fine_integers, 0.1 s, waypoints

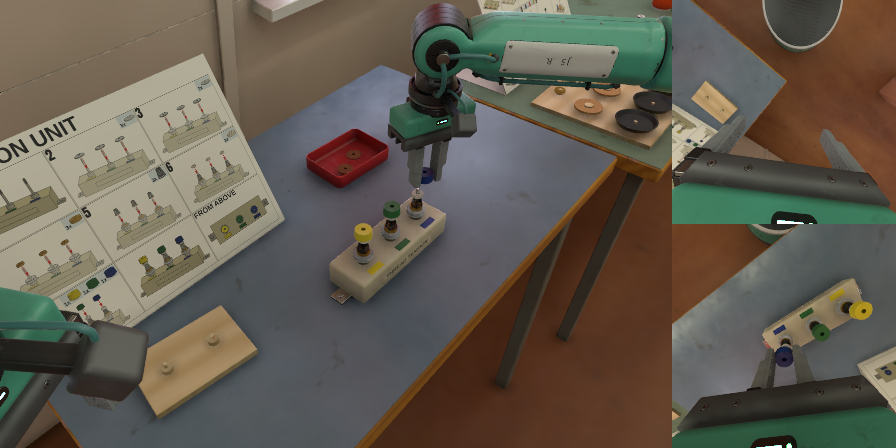R 363 -602 137, 0 0 -100, 78 63 1, 25. L 538 -41 306, 0 0 -100, 0 100 0, 110. Base. Camera 326 34 636, 20 -70 -69, -97 -24 -3
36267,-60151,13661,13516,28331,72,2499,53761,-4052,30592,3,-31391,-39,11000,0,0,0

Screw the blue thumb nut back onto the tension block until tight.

36999,-60881,12326,13486,28279,-42,1714,53685,-3996,30644,3,-31403,-14,11000,-1,-15,-5
